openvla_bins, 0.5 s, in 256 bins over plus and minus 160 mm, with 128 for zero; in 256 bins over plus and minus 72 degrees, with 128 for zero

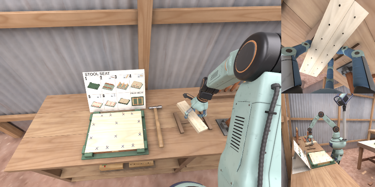R 336 132 780, -1 68 73, 93 -26 26, 57, tips 0 -54 147, 19 20 143, -19 20 143. Base. Head -5 48. Camera 1564, 0 -67 -74

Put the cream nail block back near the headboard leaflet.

140 98 155 129 160 164 76 128 128 128 128 128 128 128 128 128 128 128 128 128 128
